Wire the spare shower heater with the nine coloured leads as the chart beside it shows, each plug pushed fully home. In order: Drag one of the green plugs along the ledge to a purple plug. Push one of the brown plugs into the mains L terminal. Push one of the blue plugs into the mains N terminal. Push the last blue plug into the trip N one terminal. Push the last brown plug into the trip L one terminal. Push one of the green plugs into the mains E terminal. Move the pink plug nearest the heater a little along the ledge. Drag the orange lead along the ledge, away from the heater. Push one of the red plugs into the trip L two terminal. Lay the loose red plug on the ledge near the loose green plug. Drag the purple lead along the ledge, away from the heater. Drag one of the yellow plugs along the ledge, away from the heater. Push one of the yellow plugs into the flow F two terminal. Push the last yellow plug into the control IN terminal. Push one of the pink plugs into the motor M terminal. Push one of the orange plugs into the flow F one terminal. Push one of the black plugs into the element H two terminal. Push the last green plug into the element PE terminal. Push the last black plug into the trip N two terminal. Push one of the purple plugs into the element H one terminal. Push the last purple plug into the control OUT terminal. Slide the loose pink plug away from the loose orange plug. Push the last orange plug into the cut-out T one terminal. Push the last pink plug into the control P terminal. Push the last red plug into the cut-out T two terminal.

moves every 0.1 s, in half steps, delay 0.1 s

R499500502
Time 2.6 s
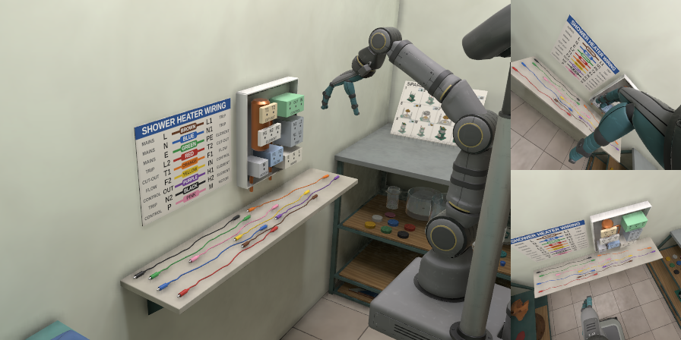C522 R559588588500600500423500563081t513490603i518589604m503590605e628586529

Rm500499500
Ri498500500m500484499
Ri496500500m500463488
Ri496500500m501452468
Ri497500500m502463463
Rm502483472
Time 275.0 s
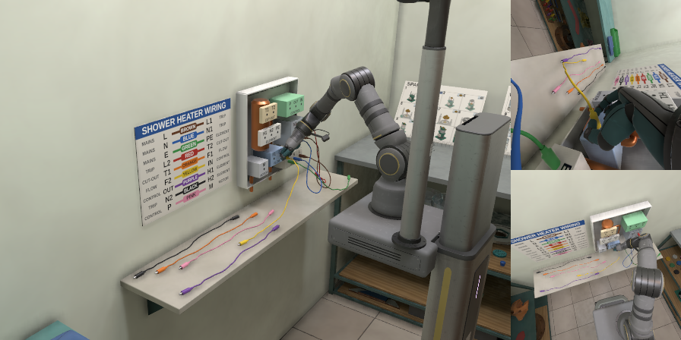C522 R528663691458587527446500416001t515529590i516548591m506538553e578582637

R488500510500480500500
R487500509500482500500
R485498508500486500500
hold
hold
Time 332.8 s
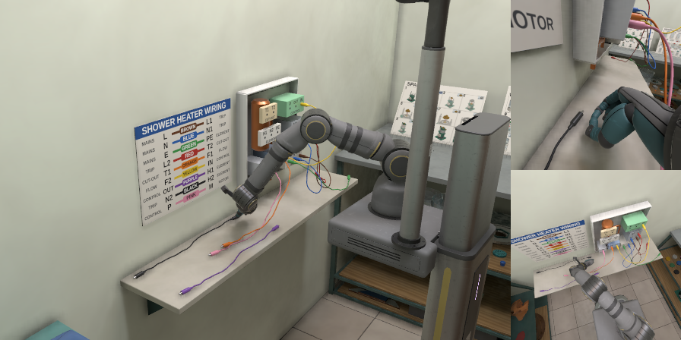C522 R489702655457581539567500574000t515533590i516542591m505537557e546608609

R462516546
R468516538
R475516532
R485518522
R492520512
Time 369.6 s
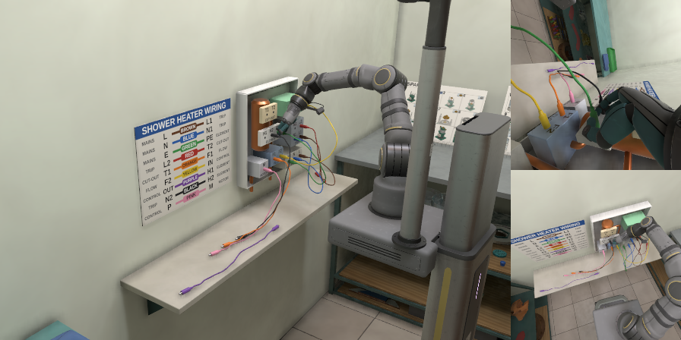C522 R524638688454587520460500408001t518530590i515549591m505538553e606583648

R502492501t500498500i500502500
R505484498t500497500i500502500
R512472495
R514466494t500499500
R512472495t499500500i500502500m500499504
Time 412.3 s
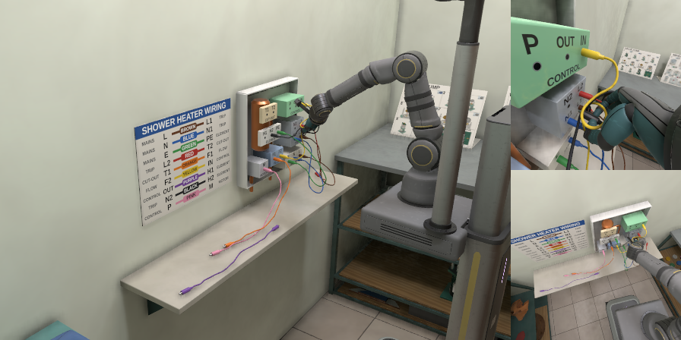C522 R549643708453581534558500582001t515528590i515547592m505538553e617569636

hold
hold
hold
R499498502
hold
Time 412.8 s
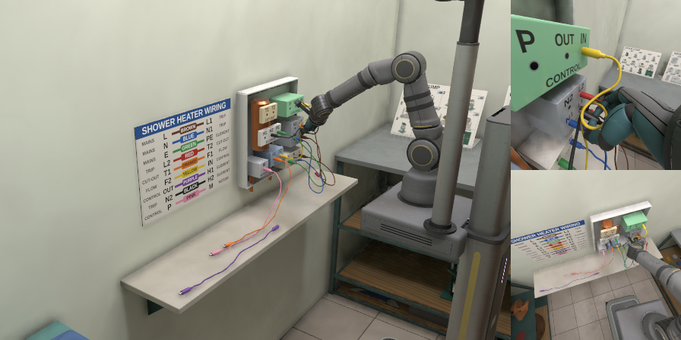C522 R548643709452581534558500581001t515528590i515547592m505538553e617569636

R504496493
R510492480
R517488461499500497500
R523484444497500496500
R525482432494500490500
R527482424489500486500
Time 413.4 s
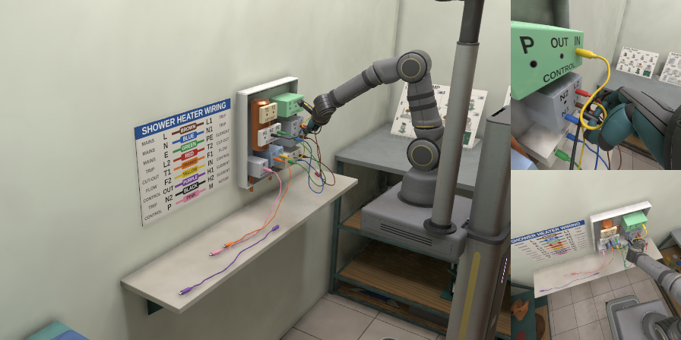C522 R552641701453582534558500581001t515528590i515547592m505538553e621567631

R526482421487500482500
R525484419484500479500
R523484418482500478500
R521486417481500475500
R517486417481500475500
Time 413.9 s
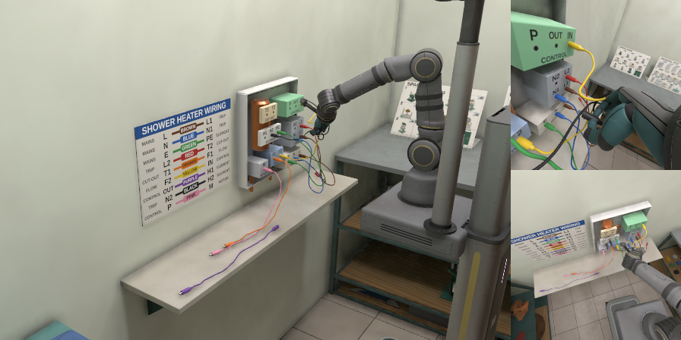C522 R557638685464590525558500581001t515528590i515547592m505538553e627565626

R514484418481500475500
R510486425483500476500
R509486433484500479500
R506490452488500483500
hold
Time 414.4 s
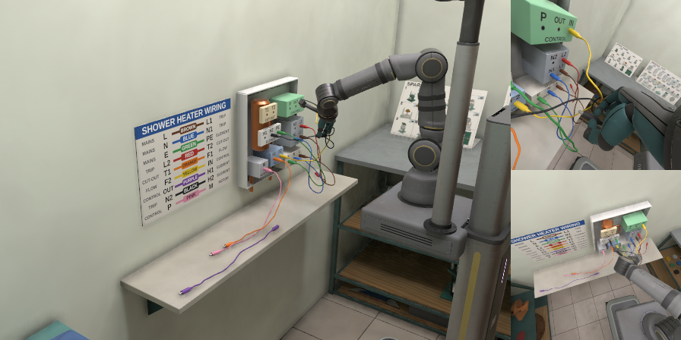C522 R559636670478596516558500582001t515528590i515547592m505538553e629565624

hold
hold
hold
R499498502
R496486504503500504500
R490470506505500507500
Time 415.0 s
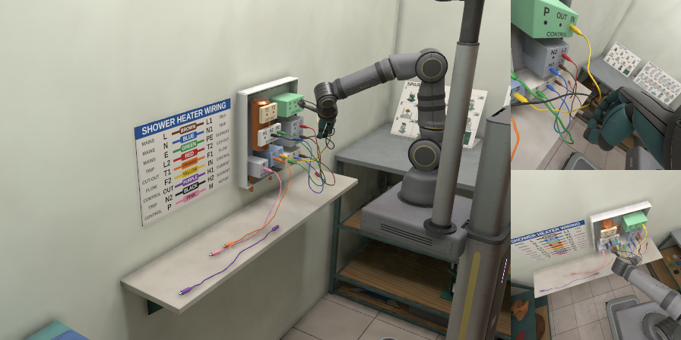C522 R560635668480597514558500581001t515528590i515547592m505538553e628565624

R481450511507500512500
R473438514510500516500
R465434525513500520500
R458438535516500521500
R453448546517500524500
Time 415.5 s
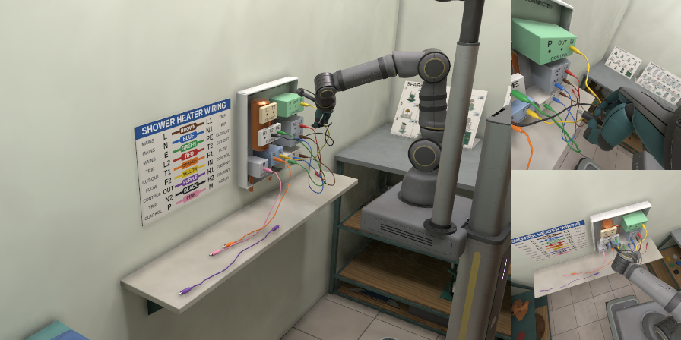C522 R554624672470593521558500582001t515528590i515547592m505538553e630565623

R448462555517500524500
R448476564517500524500
R452490570516500521500
R461508574513500518500
R470522574511500514500
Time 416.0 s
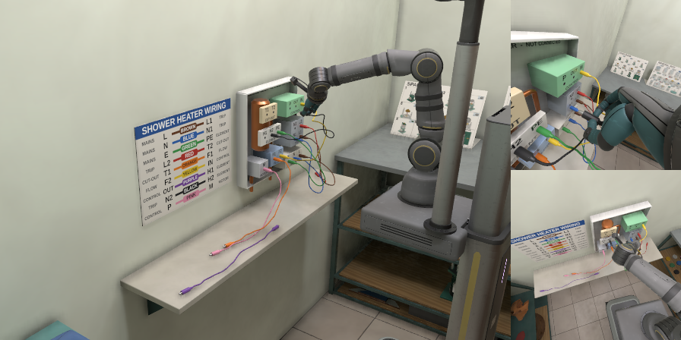C522 R544620684457585531558500581001t515528590i515547592m505538553e625566627

R481528566507500512500
R486528556506500510500
R493520537
hold
hold
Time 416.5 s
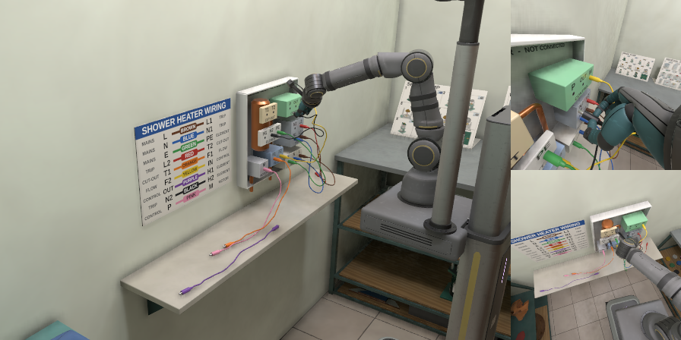C522 R541624694452581534558500581001t515528590i515547592m505538553e621567630

hold
hold
R504512511
R507524521
R512538535
R514548543i503484490
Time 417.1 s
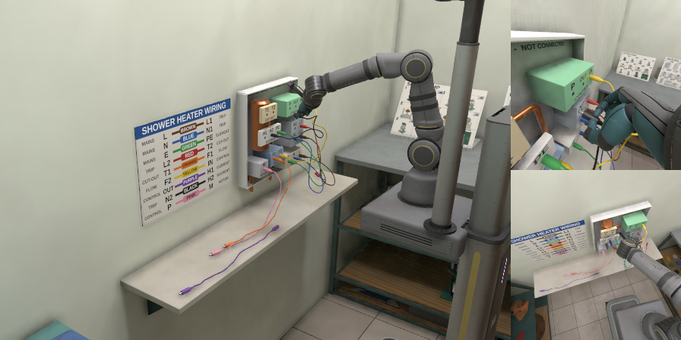C522 R541626696452581534558500581001t515528590i515547592m505538553e620567631

R519554547
R523558547
R525558544
R527556540
R525550535
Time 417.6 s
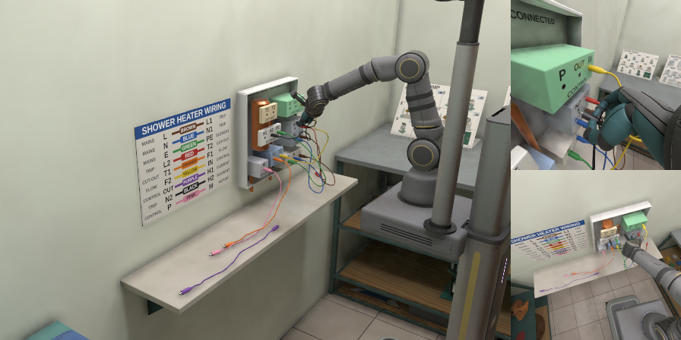C522 R545637704452581534558500581001t515528590i516546592m505538553e618568634

R522540529
R513526518
R508514511
hold
hold
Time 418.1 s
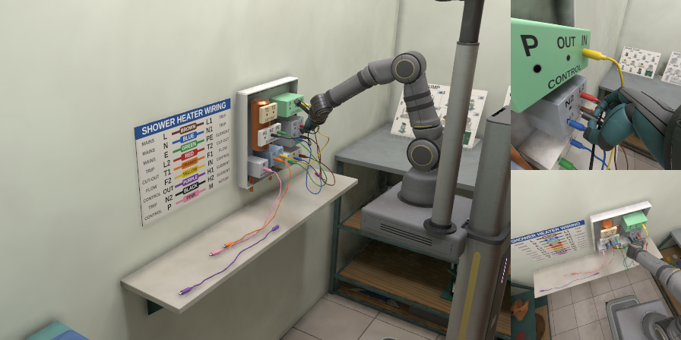C522 R548643709452581534558500581001t515528590i516546592m505538553e617569636

hold
R493502505500502500500
R488502510500504500500
R485502513
R485502513
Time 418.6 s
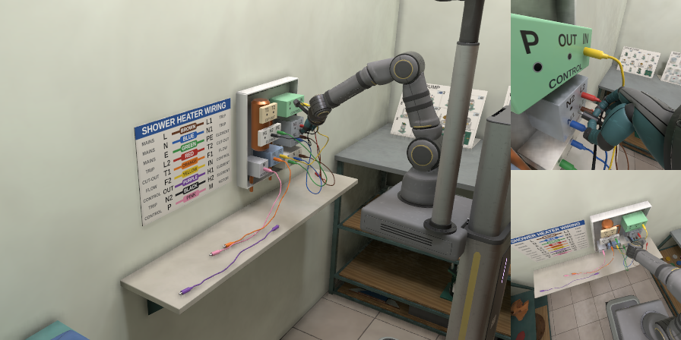C522 R547644710453581535559500580001t515528590i516546592m505538553e615569637

R488500510
R488498510
R489496508
R489492508
R492492507
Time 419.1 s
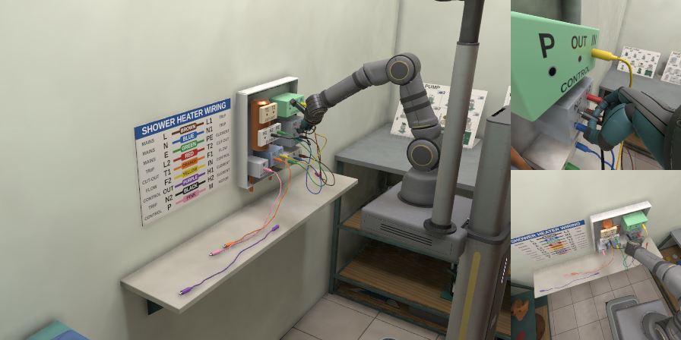C522 R545643711453581535560500580001t515528590i516546593m505538553e613570638

hold
hold
hold
R494498504500506500500t503518489i504482487
R491496505500512500500t503519489i504481486
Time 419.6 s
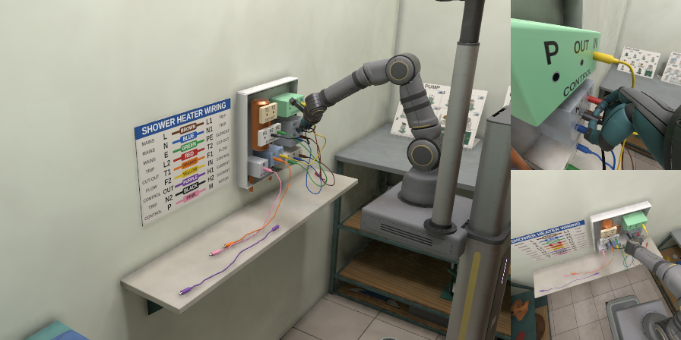C522 R545643712453581535560500580001t514528590i516547593m505538553e613571638

R488496505500514500500t503520488
R486498506500514500500
R485500508500512500500
R487500509
R487500509500506500500
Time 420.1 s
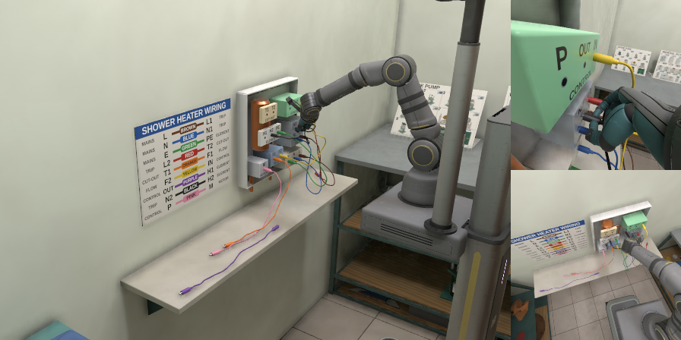C522 R544643712457581539567500574001t512529590i515547593m505538553e610572640

R489500508
hold
hold
hold
R488500510
R486500511
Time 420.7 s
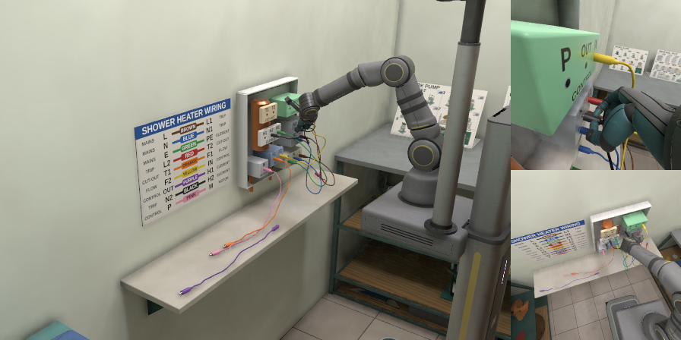C522 R543642712457581540568500573001t512529590i515547593m505538553e609572640

hold
R488500510
R489500508
hold
R489502508
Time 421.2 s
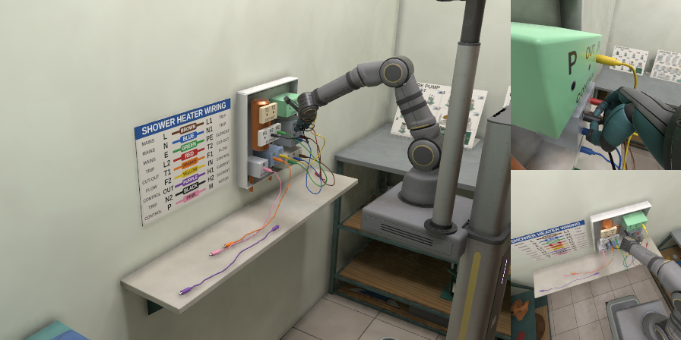C522 R543642713457581540568500573001t511529590i515547593m505538553e609573641

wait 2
R496500504t505518490i504483487
R499500502t504510495i502491493m500499504
R499500502500500500500t504500499i500502498m500500505
R499498502t503497500i499507499m500498507
R503492499t503496501i499507500m500500506
R506484496t502496501i499506500
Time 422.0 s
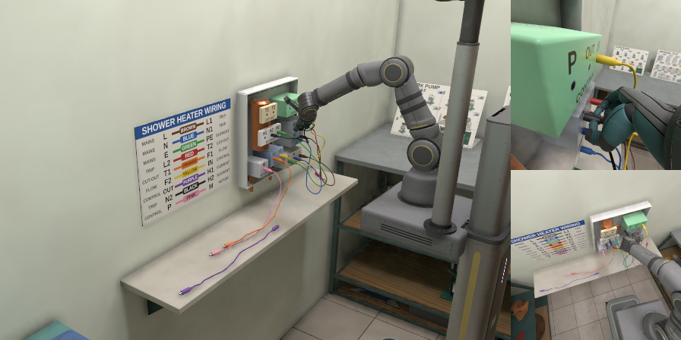C522 R542642713457581540568500573004t514527590i515551591m505536559e609572640

R513474491t501498500i500502500m500500502
R514468489m500500501
R512474490t499501500i500499500
R507484495
hold
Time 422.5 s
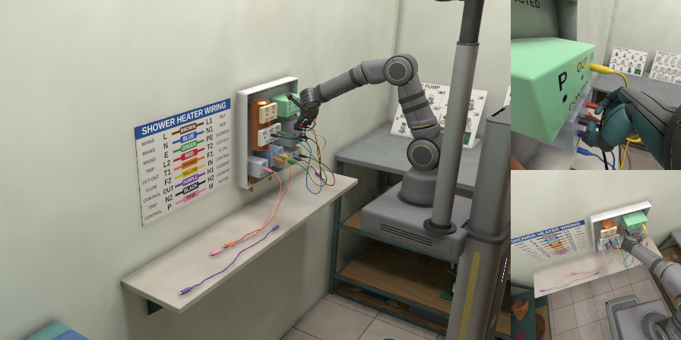C522 R544637711457581540568500573008t515525590i515554591m505536562e612571638

hold
hold
hold
R501480489498494495500
R502460474497488487500
R499444457495480479500
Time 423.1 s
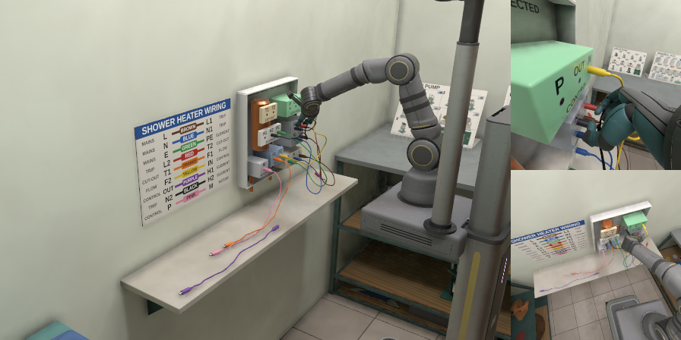C522 R545636710458582539567499574007t514526591i515554591m505536562e614570637

R495440442494474472500
R492442427493468470500
R489448419491466469500
R493462438494474477500
R495478464
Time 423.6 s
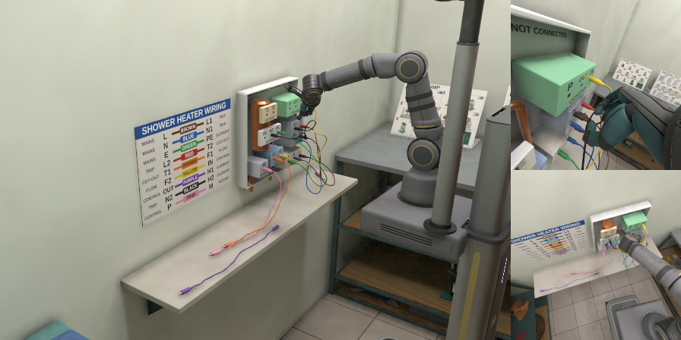C522 R544625697467590529551491585007t514526591i515554591m505536562e619567632

hold
R499498497
hold
hold
R495490466495488491500
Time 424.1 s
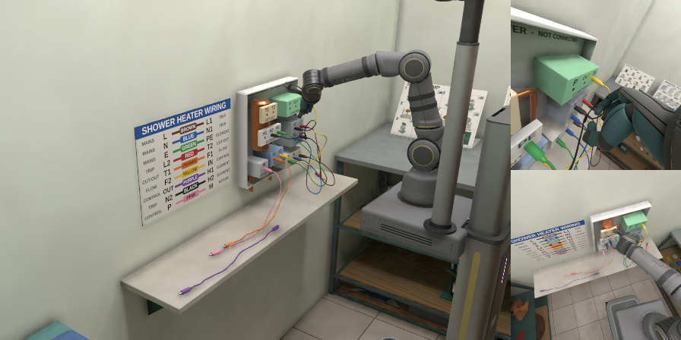C522 R544624694470591526547490588007t514526591i515554591m505536562e620567631

R488482429494476481500
R483478400490464475500
R480486387489460472500
R478500386490460471500
R475512389490458471500
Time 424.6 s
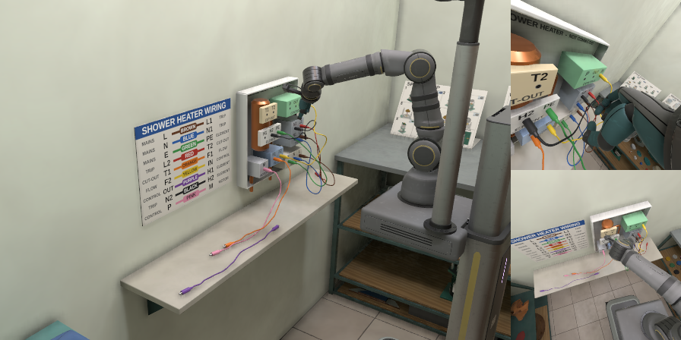C522 R541621676479596516526490596007t514526591i515554591m505536562e622566627

R472528395490458471500
R470542403492458471500
R468556411492458471500
R469568418495458471500
R468578424496458471500
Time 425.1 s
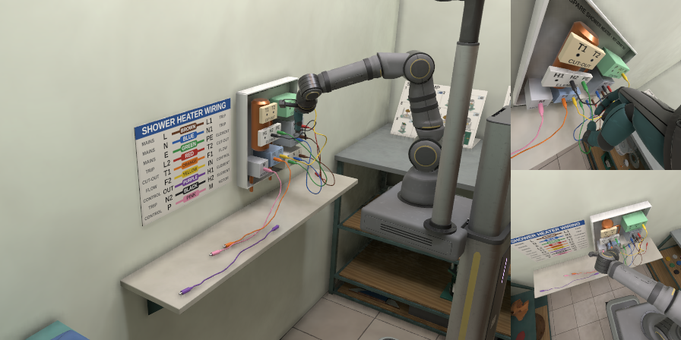C522 R535629656496600508496492600007t514526591i515554591m505536562e618567627

R468584430499458470500
R468588438501458471500
R468592442503458472500
R472594448504456473500
R474596454506456474500
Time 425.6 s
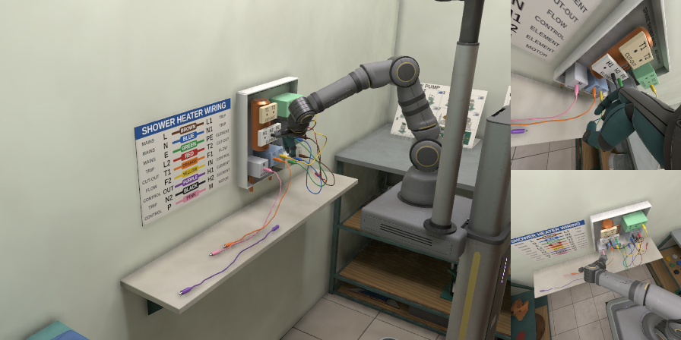C522 R530647643513599510467495594007t514526591i515554591m505536562e606572629

R477598462506456474500
R479598465508458475500
R483596471511458474500
R485596477514458476500
R487596482516456477500
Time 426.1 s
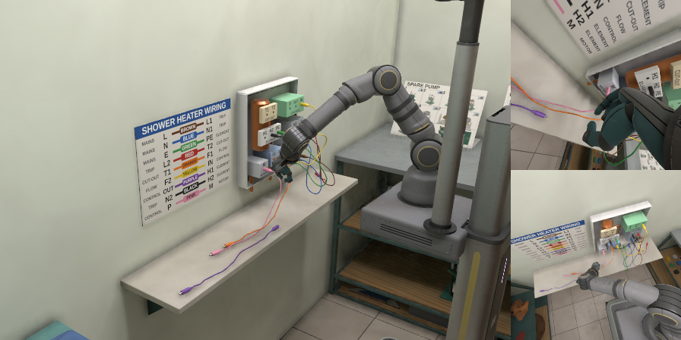C522 R526666637526594522441498581007t514526591i515554591m505536562e594579629

R487598487515456478500
R488596492517458479500
R489596499519460480500
R491590505518462482500
R493586510516466486500
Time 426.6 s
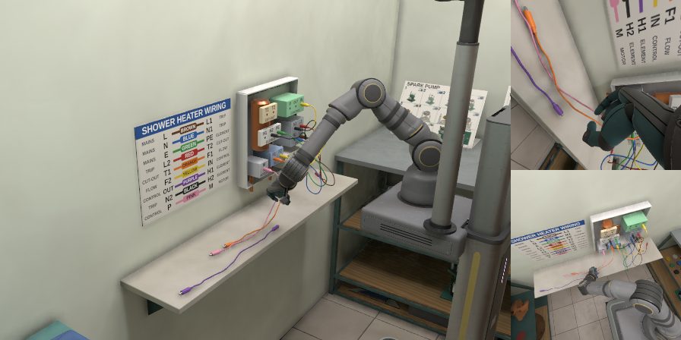C522 R524684636531586541421499561007t514526591i515554591m505536562e584589627

R496576513514472489500
R496566516511480492500
R498544513
R500524509503494499500
hold
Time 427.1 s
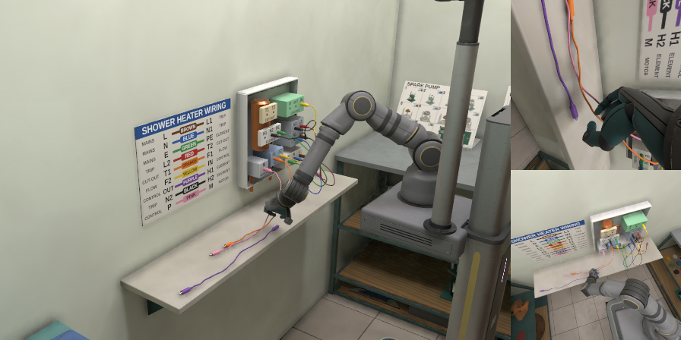C522 R523696638529581551413500550007t514526591i515554591m505536562e579597626

hold
hold
hold
R499512502500508500500t500496500i500503500
R499528502500516500500
R499540502t500497500
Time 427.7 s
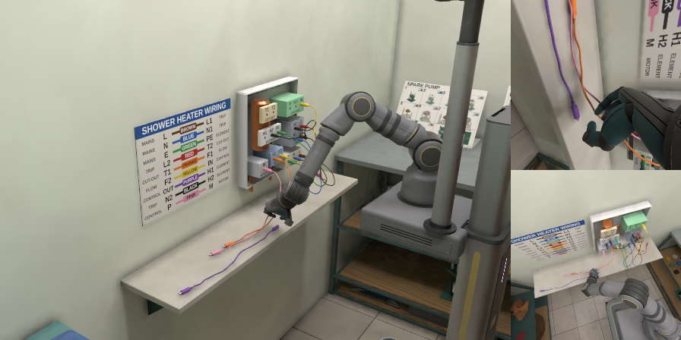C522 R523697638530581551414500551009t514524591i515555591m505536562e578599626

R498544504
R495540506500504500500
R491532509
R488526512
R488522512
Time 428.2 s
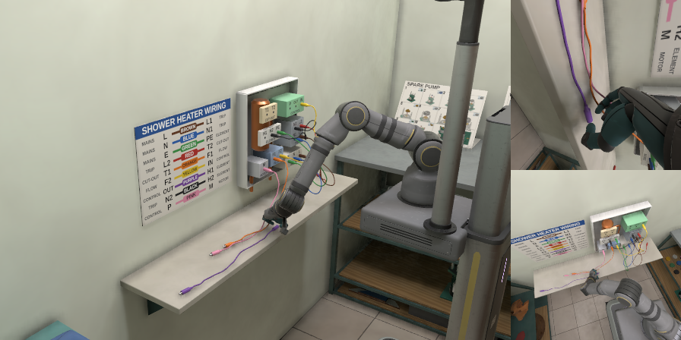C522 R521705639533581549417500556012t514522591i515557591m505536562e574605625

R491520509
R494516508
hold
R498506504
hold
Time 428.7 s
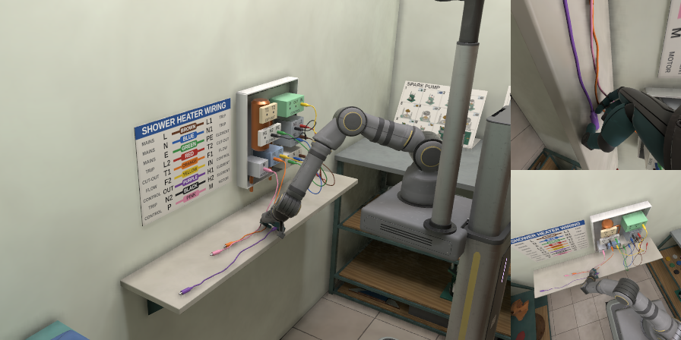C522 R520708640533581549417500556012t514522590i514557591m505536562e573608625

R499504502
hold
Ri499500501
Rt501502500i500498501
Rt501505501i500496501
Rt501505500i500496500
Ri501495500
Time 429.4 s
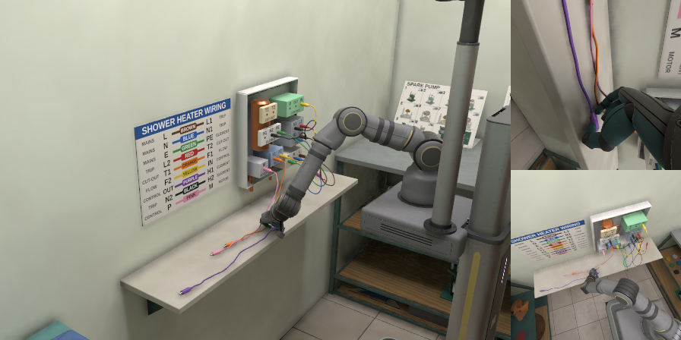C522 R519708640532581549417499556007t514525591i514555592m505536562e573608625

Ri501495500
hold
Rt501501500i501495500
Rt501502500
Ri500495500
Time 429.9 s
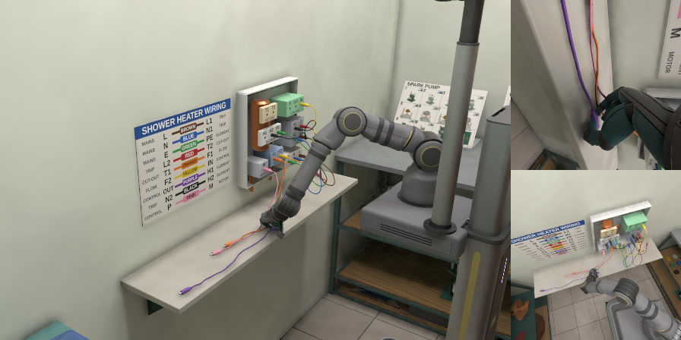C522 R519708641532581549417499556003t514528590i515550591m505536562e573608625

Rt500499500i500499500
Rt501504498i501495498m500500499
Rt502509496i502491496m500500497
Rt502512494i503488494
Rm500500497
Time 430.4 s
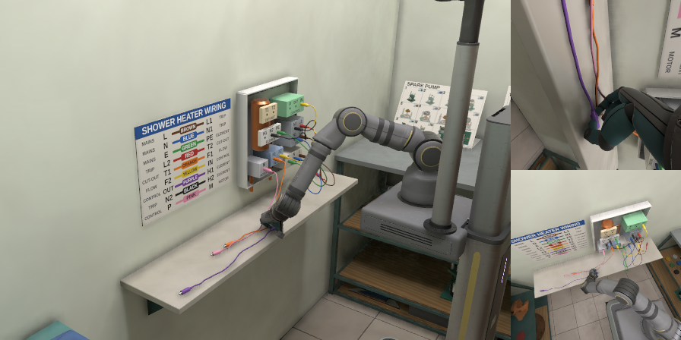C522 R519708641532581550417499556001t515529590i518549591m505536560e573608625

Ri500489494m500500497
Ri496491496
Ri495492496m500500497
hold
Ri498490494m500500497
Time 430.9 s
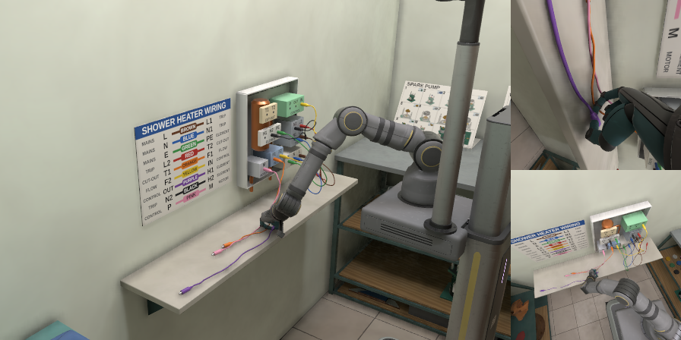C522 R519708640532581549417499556000t513529589i516548591m505536556e573608625

hold
hold
hold
Rt502512495i500489494m500501499
R504504502
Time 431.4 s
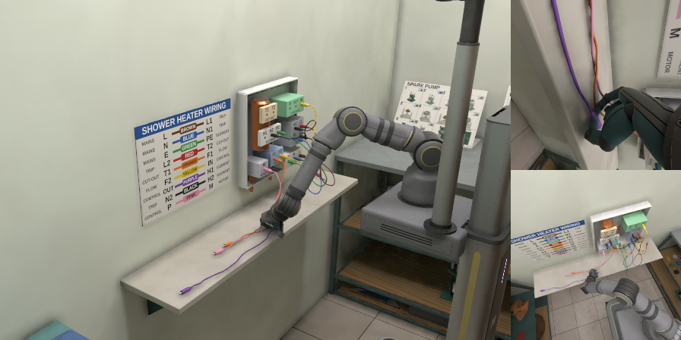C522 R519708640532581549417499556001t514529589i518548591m505537554e573608625

R502492501
R501478498
R500452496
R497428492
R484406488500494500500t503507497i498492495
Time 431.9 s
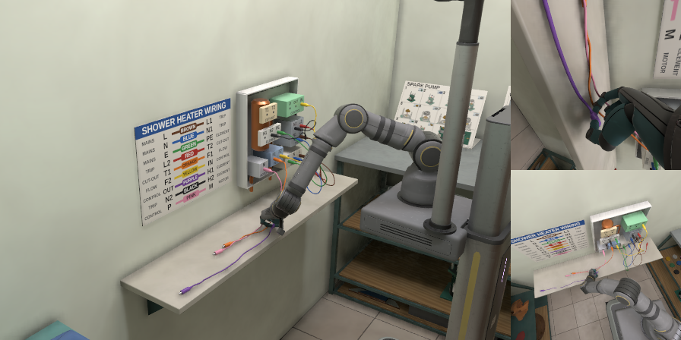C522 R519702640532581549417500555000t512530589i519548591m505537553e575604626

R468394488501488503500t503504499i497495498
R448390497504478504500i498494497
R433392509507468508500
R434396534509460509500
R444398555509454509500
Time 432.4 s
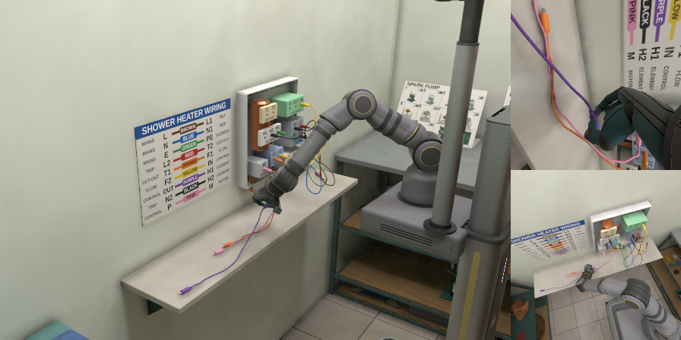C522 R509682640522580556409495542002t514529590i516548592m505537553e581594627

R463400571508452506500
R481402580506450505500t501507497
R500404576504450504500t501508496i501492496
R517404569504448502500t501509496i501491495
R532408556502448501500t501510495i501490494
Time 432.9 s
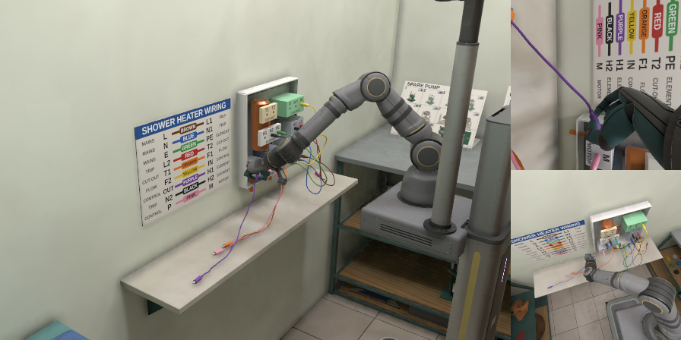C522 R504663654499578562401491509002t514529590i515548592m505537553e594580633

R540414545503448499500t501512494i502489493
R544422537501450498500t502513493i503488492
R546430534499450497500
R541442534497450496500i500488493
R537452534496450494500t503512494i502488493
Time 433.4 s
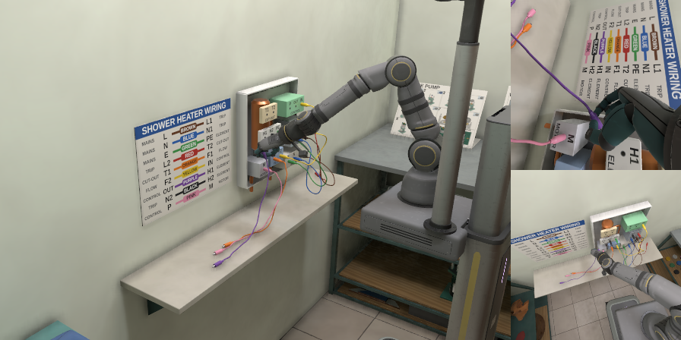C522 R511647661478578559404491475001t513529590i515548592m505537553e612570633

R531464533495450493500
R527472531495450491500
R524476528494450490500
R522480522494450490500
R523482516493450488500
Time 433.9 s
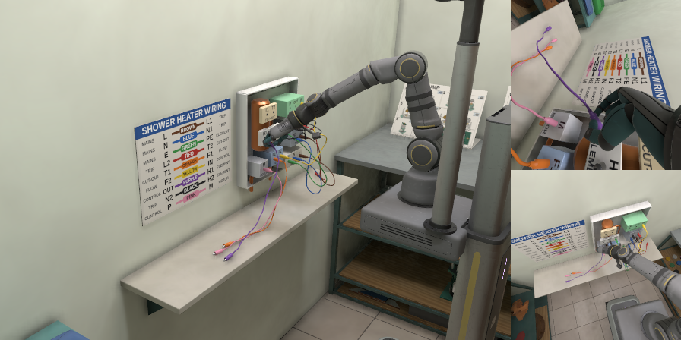C522 R516641666464581546417495444001t514529590i515548592m505537553e618568634

R522484509493452488500
R520488505495456487500
R516492504495460487500
R506496505496468489500t502510495i502490494e477510515
R497500510497476492500t501507497i501493496
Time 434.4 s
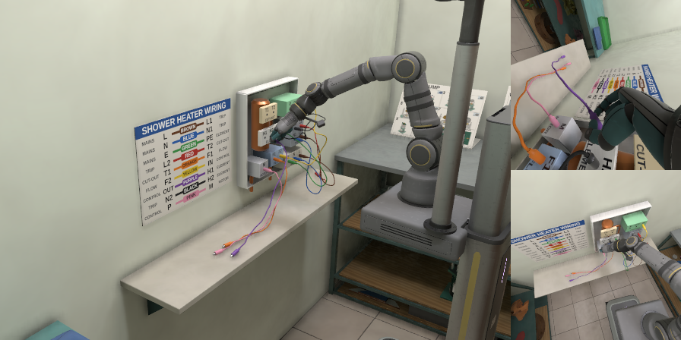C522 R519639667459585532437499423001t514529590i515548592m505537553e616569638

R494502508498484495500t501505498i501494497
hold
hold
Rt501506497
hold
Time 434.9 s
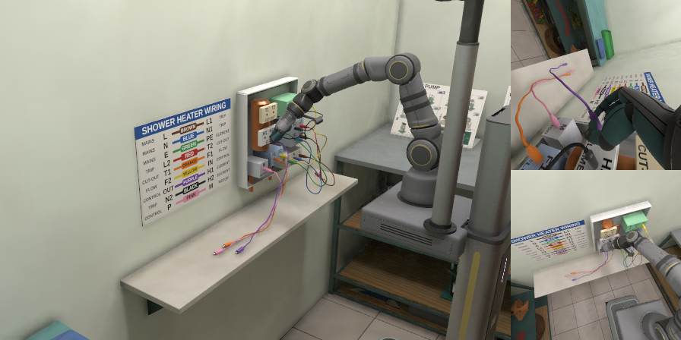C522 R518639668459587529442500418001t514529590i515548592m505537553e613570639

hold
hold
hold
hold
hold
